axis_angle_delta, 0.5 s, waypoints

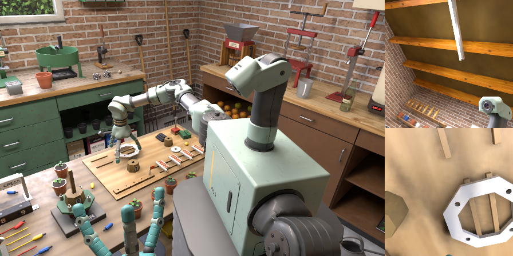R 314 -688 63, 0 -1 -100, -35 -94 1, 142, tips 0 -82 147, 71 41 147, -71 41 147. L 339 115 475, 5 -56 82, -6 82 57, 142, tips 0 82 147, 71 -41 147, -71 -41 147. Base. Camera 340 469 813, -27 -84 -48, -96 28 5

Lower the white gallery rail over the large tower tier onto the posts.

right position: -0.1 -0.2 -0.1; rotation: -0.40 -0.05 0.91 0.8; thumb: 0.0 1.6 0.4; index: 0.2 0.2 -0.1; middle: -0.2 0.1 -0.1
left position: 0.0 0.0 0.0; rotation: 0.99 -0.08 -0.08 0.5
base: 0.0 0.0 0.0
